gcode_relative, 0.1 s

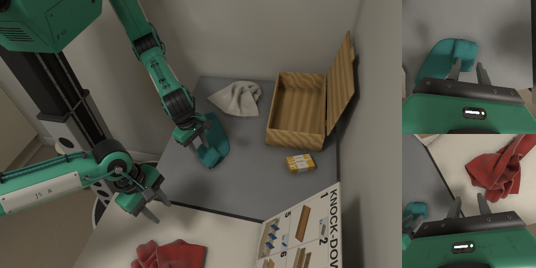R 425 -340 973, 30 0 -96, -29 -95 -9, 40. L 437 -54 886, 21 1 -98, -48 -87 -12, 37. Camera 706 -623 1616, -29 63 -72, 95 28 -13

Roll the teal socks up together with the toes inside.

T2 G91 G1 X0.2 Y0.1 Z-1.2
